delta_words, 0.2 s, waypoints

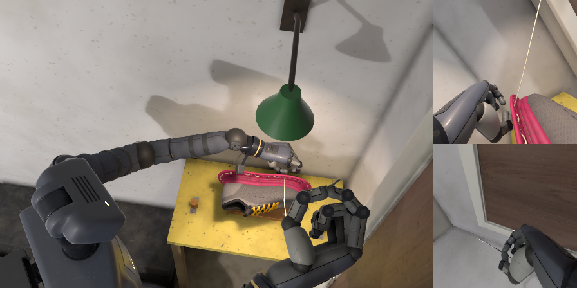R 136 456 248, 5 -48 88, 100 -4 -7, 0, tips 17 40 107, 19 50 108, 6 44 69, -10 41 61, -21 40 56. L 261 1263 727, 53 84 -15, -83 55 14, 5, tips 18 -33 106, 18 -61 108, 7 -44 74, -10 -40 66, -22 -39 60. Base. Camera 1487, 1 83 55, 100 -1 0

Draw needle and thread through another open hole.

R right 6 down 42 away 23 tipnear 6 tipleft 1t501505498i501495497m500500500r500500500l500500500 L right 0 close 1t500500500i500500500m500500500r500500500l500500500 B500500500
